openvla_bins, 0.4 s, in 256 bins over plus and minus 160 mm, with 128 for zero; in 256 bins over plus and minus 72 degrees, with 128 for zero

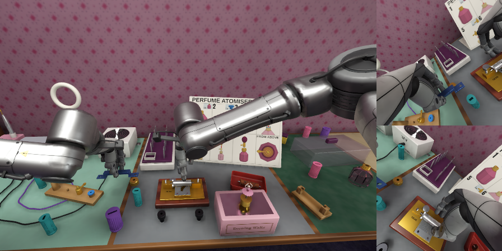R -18 164 587, 3 98 20, -9 -20 98, 31, tips 15 27 134, 26 74 135, 7 74 136, -11 43 71. L -229 144 545, 0 90 45, 4 45 -89, 9, tips 16 -37 134, 26 -61 135, 7 -61 135, -11 -46 60. Base. Camera 1299, 0 -90 -44

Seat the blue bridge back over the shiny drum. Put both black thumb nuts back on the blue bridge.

186 109 116 137 102 118 76 128 128 128 128 128 128 128 128 128 128 128 128 192 127 137 129 127 130 0 128 128 128 128 128 128 128 128 128 128 128 128 128 128 128
